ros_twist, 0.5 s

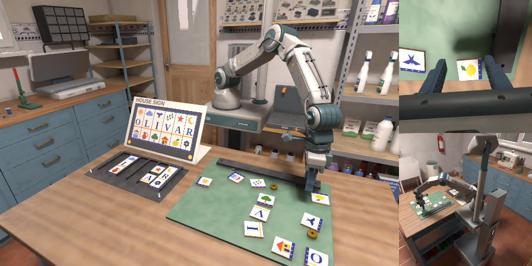R 489 455 77, 0 0 -100, -99 -11 0, 57. Base. Camera 1148 423 531, -79 -44 -43, -47 88 -3

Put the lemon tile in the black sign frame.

twist: {linear: {x: -0.023, y: 0.070, z: -0.047}, angular: {x: 0.00, y: 0.00, z: 0.00}}
gripper: {position: 0.057}
cmd_vel: {linear: {x: 0.000, y: 0.000}, angular: {z: 0.000}}
